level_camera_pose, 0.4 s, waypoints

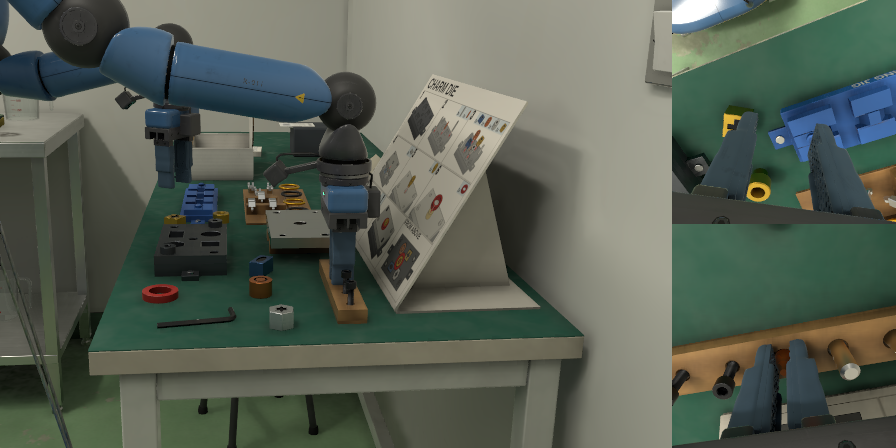R 16 330 983, 0 100 0, -12 0 99, 11. L -272 283 1337, 1 100 1, 40 -1 92, 41. Base. Camera 361, 1 26 97, 100 -2 0
R504582496500600500488500599011 L432571584501600501540499592041 B500500500

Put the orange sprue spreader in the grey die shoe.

R504581496500600500488500599000
